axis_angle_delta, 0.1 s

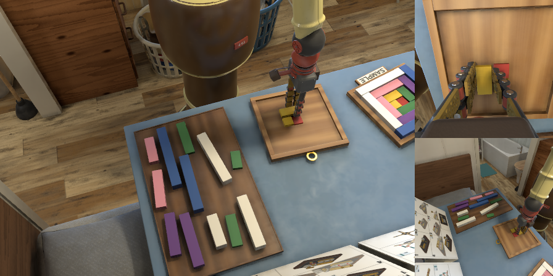R 502 -39 41, 0 0 -100, 90 -45 0, 28. Camera 966 -683 1046, -46 30 -84, 62 78 -6

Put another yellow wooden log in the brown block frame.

position: 0.2 -0.1 -0.3; rotation: -0.18 -0.98 0.12 0.2; gripper: 2.0
